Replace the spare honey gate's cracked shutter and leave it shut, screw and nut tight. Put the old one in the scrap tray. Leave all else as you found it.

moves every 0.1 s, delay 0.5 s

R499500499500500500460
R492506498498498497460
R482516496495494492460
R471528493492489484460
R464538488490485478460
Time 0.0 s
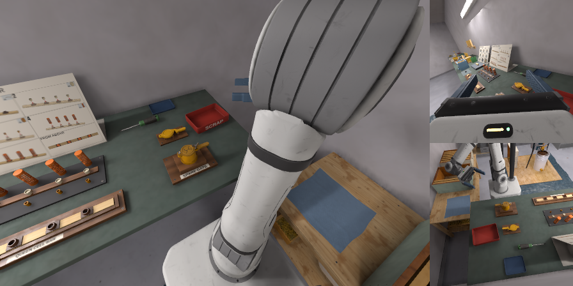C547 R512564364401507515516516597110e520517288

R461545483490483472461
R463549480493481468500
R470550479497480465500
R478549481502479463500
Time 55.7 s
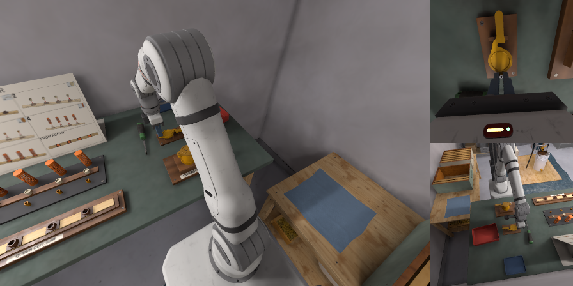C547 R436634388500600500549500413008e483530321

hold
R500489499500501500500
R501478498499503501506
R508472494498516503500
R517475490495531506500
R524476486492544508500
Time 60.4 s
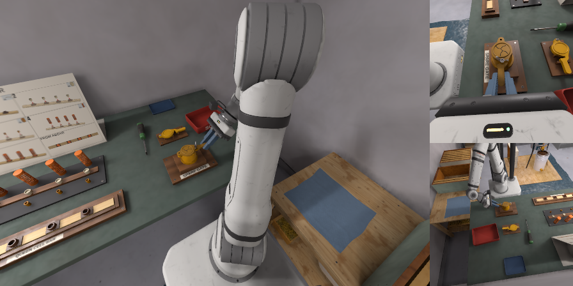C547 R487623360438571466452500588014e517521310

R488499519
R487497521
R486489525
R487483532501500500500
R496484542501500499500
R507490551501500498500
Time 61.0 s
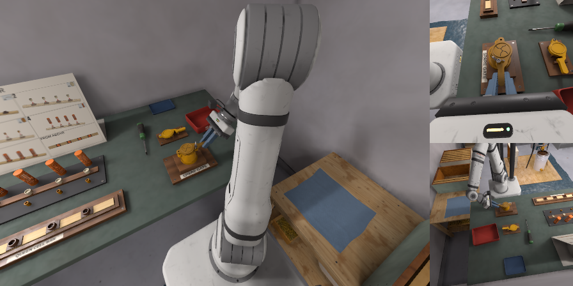C547 R486623363438571466452500588014e516521312

R516496558502500498500
R518498560502501497500
R520498560502501497500
R520498560502500497500
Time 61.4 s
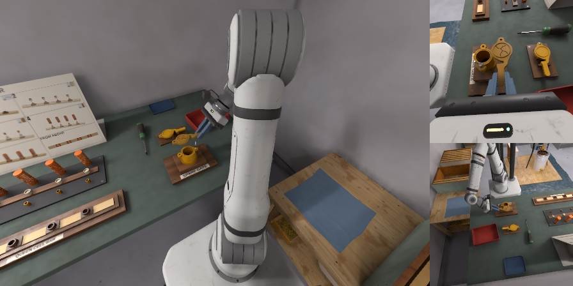C547 R480618376438571466452500588014e515524320

R520499559502500497500
R518502555502500497500
R513512539
R506520521
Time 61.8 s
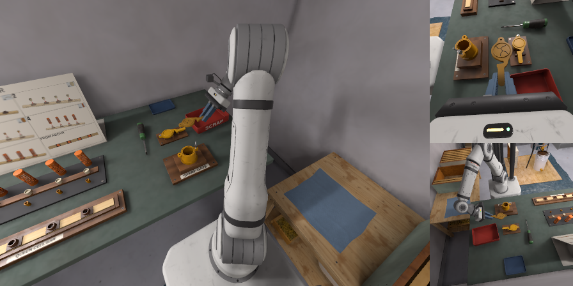C547 R486616397441574468452500588014e516531332

R502516507
R500507501
hold
hold
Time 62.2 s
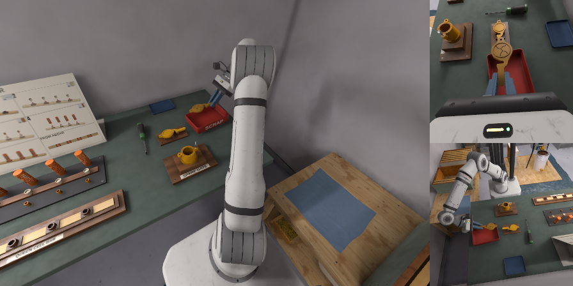C547 R494616421444577469452501588014e519545350

hold
hold
R500513501
R501526502499500501500
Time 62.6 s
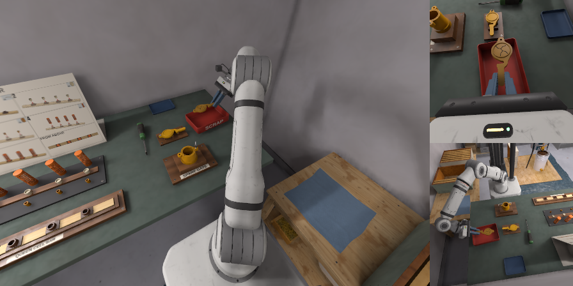C547 R496622427444577469452500588014e521551355

R501534501
R501532500500501501500
R500524499
R500515500
R499508499
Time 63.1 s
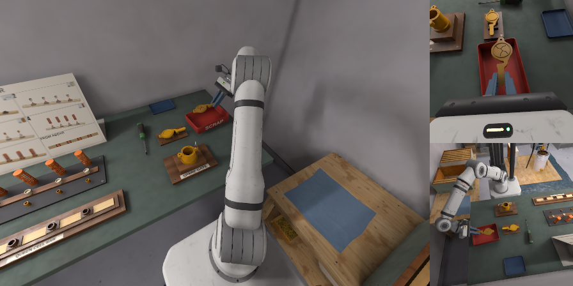C547 R496623427444577470452500588014e521551356

R499503499500499500516
hold
R499500500500500500500
R499500499
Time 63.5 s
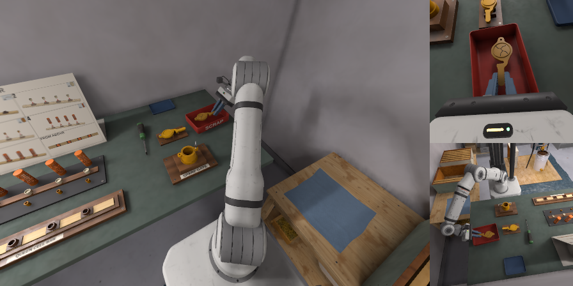C547 R497636427443576469453500588014e522556359

hold
hold
hold
R500483499
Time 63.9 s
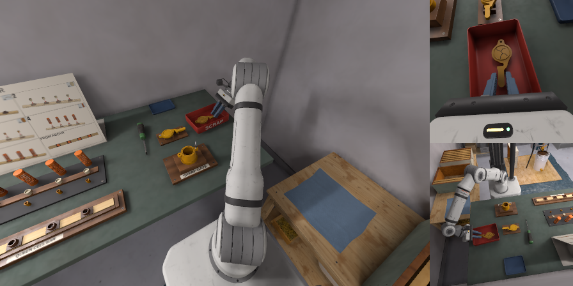C547 R497638427443576469452500588024e522557360

R498468499
R493464494
R484473488500500499500
R472485478501500498500
R461494470501499497500
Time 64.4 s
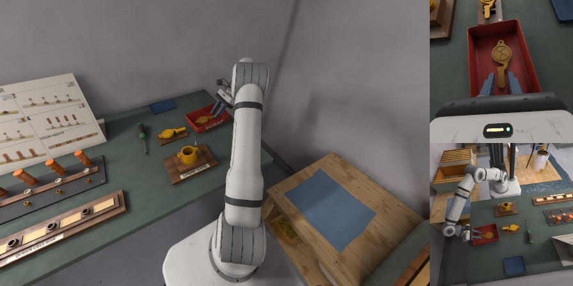C547 R497638427443576469452500588030e522556359

R457500466501499497500
R456501466502500497500
R457501466502500498500
R458501467501499498500
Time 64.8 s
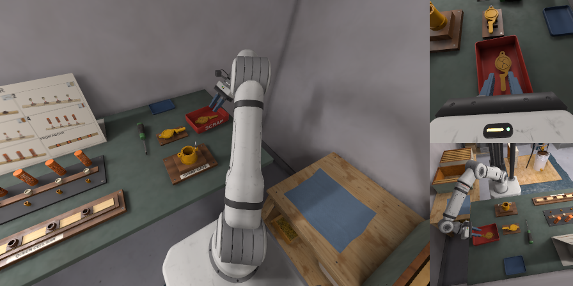C547 R494626425443576469453500588030e520550355

R467509475
R479515484500500499500
R490513493
hold
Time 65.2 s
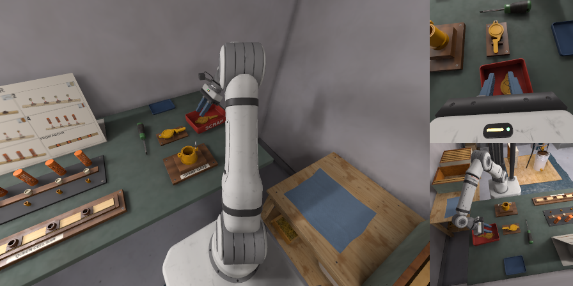C547 R477625412447579471452500588030e511540344

hold
hold
hold
R496508497
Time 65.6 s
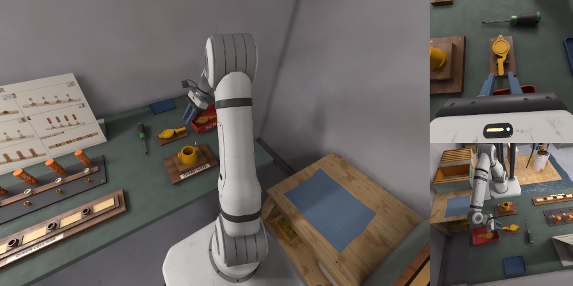C547 R464628402448581471451500587030e505535338

R493515494
R491517494
R491514495
R492512495
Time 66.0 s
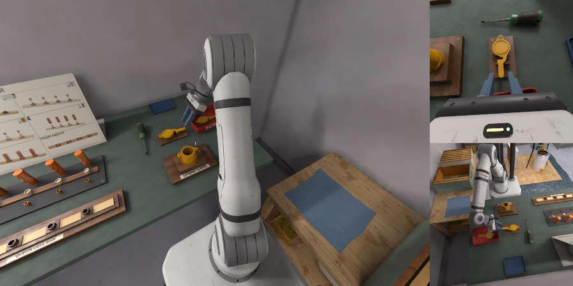C547 R463629402449581471452500587030e505535338

R493511495
R495507497
hold
R499500500501501500500
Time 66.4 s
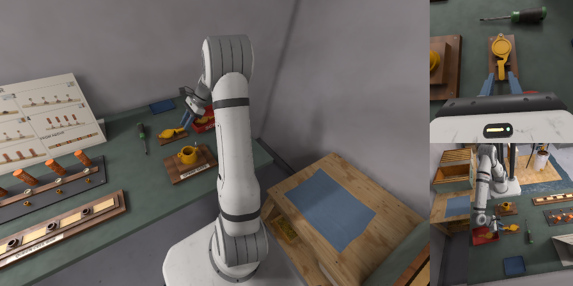C547 R461634400449581471452500587030e504536339

R500500500501501500494
hold
hold
R499500499
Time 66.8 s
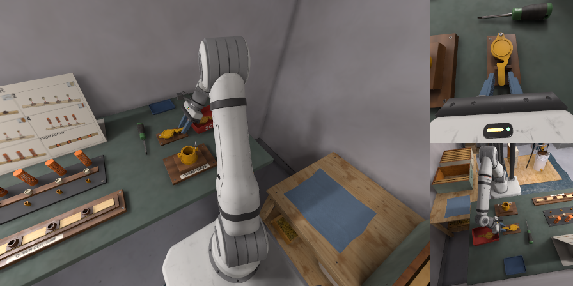C547 R458638398449581471451500587030e502537340

R499500499500500500494
hold
R499500500500500500494
hold
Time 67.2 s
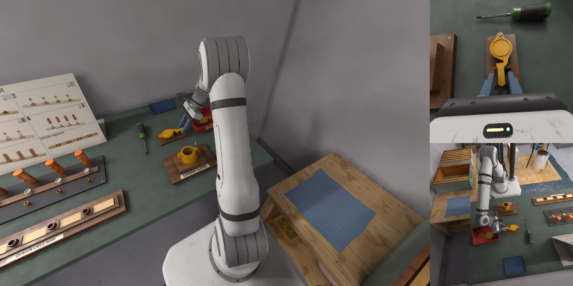C547 R458638399448581472452500588027e502537340

R500500499500500500495
hold
R500500499500500500495
hold
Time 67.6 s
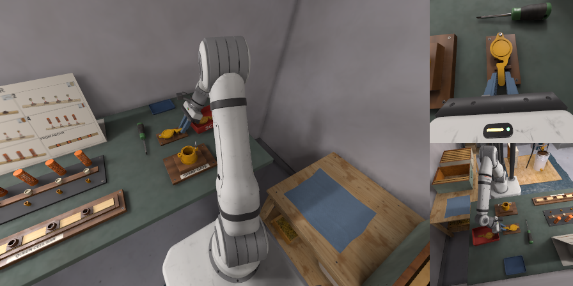C547 R458638399448581472452500588015e502537339

hold
R499492500
R499483499
R501477496500498499500
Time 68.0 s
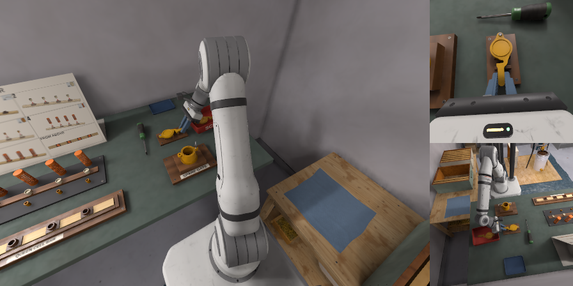C547 R458638398448581472452500588014e502537339

R505476491500496500500
R512473482500493500500
R519470472500490500500
R523474467500487500500
R524483465499486500500
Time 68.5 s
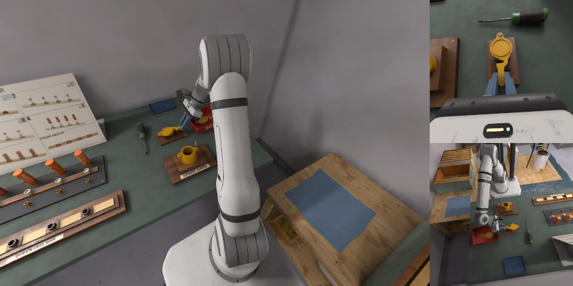C547 R458633398448581472452500588014e503535338

R523492467499487500500
R520497469499488500500
R514500476500492499500
R507501486500497499500
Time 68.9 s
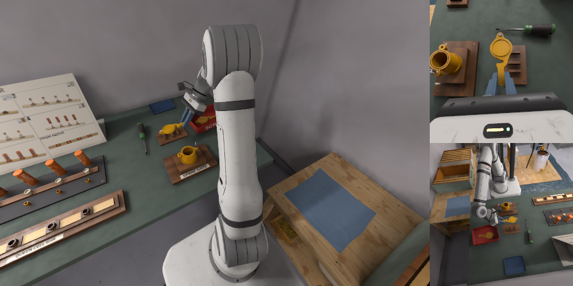C547 R464622390452581467443499582014e505530330

R503501493
hold
hold
hold
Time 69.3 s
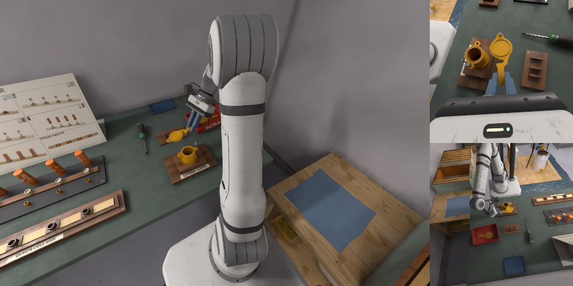C547 R474618376459581458429500570014e508525320

R502504494
R504509489499500501500
R506510485
R507509486
R507506486
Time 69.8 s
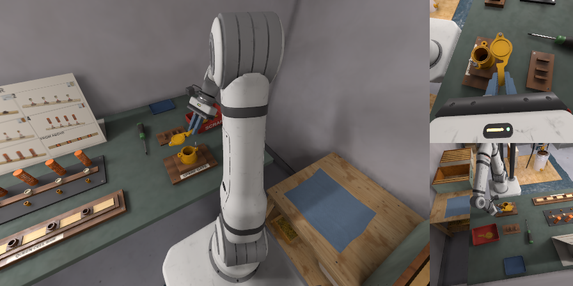C547 R475619375459581458428500570014e509524319

R506503486
R505502488
R504502491500500500516
hold
